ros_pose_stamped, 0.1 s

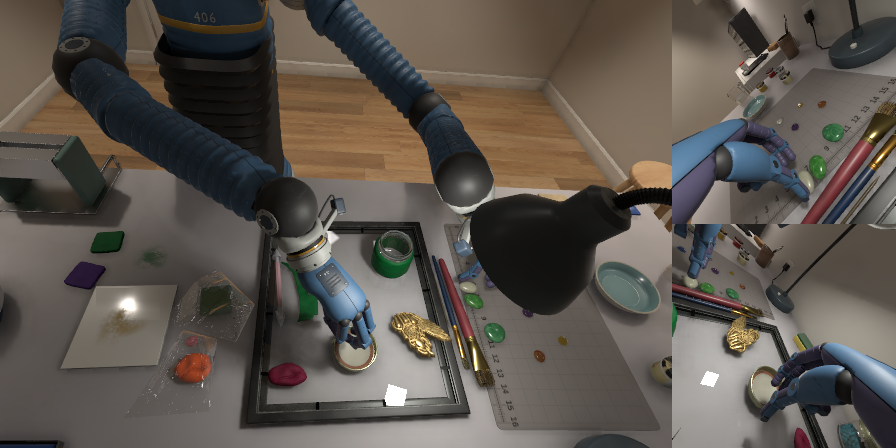R 919 383 808, 7 7 -99, 73 67 10, 27, tips 15 21 144, 24 63 142, 6 63 142, -8 32 71. L 814 653 801, 10 -1 -99, -12 -99 0, 36, tips 15 -16 144, 24 -67 143, 6 -68 142, -8 -31 71. Camera 1150 332 1358, -63 6 -77, 1 100 7
right_pose: {position: {x: 0.9189, y: 0.3833, z: 0.8078}, orientation: {x: 0.401, y: 0.915, z: 0.046, w: 0.020}}
right_gripper: {position: 0.0274}
right_thumb: {thumb_x: 0.0152, thumb_y: 0.0208, thumb_z: 0.1444}
right_index: {index_x: 0.0241, index_y: 0.0632, index_z: 0.1423}
right_middle: {middle_x: 0.0062, middle_y: 0.0632, middle_z: 0.1419}
right_ring: {ring_x: -0.0085, ring_y: 0.0315, ring_z: 0.0706}
left_pose: {position: {x: 0.8140, y: 0.6527, z: 0.8006}, orientation: {x: 0.997, y: -0.060, z: 0.052, w: 0.002}}
left_gripper: {position: 0.0364}
left_thumb: {thumb_x: 0.0152, thumb_y: -0.0161, thumb_z: 0.1444}
left_index: {index_x: 0.0236, index_y: -0.0673, index_z: 0.1426}
left_middle: {middle_x: 0.0064, middle_y: -0.0678, middle_z: 0.1422}
left_ring: {ring_x: -0.0085, ring_y: -0.0313, ring_z: 0.0709}

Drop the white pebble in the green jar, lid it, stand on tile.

right_pose: {position: {x: 0.9198, y: 0.3823, z: 0.8023}, orientation: {x: 0.402, y: 0.914, z: 0.046, w: 0.021}}
right_gripper: {position: 0.0273}
right_thumb: {thumb_x: 0.0151, thumb_y: 0.0194, thumb_z: 0.1446}
right_index: {index_x: 0.0241, index_y: 0.0634, index_z: 0.1423}
right_middle: {middle_x: 0.0062, middle_y: 0.0633, middle_z: 0.1420}
right_ring: {ring_x: -0.0085, ring_y: 0.0316, ring_z: 0.0704}
left_pose: {position: {x: 0.8150, y: 0.6524, z: 0.7939}, orientation: {x: 0.997, y: -0.060, z: 0.052, w: 0.002}}
left_gripper: {position: 0.0367}
left_thumb: {thumb_x: 0.0150, thumb_y: -0.0148, thumb_z: 0.1438}
left_index: {index_x: 0.0236, index_y: -0.0675, index_z: 0.1426}
left_middle: {middle_x: 0.0066, middle_y: -0.0681, middle_z: 0.1427}
left_ring: {ring_x: -0.0085, ring_y: -0.0313, ring_z: 0.0710}
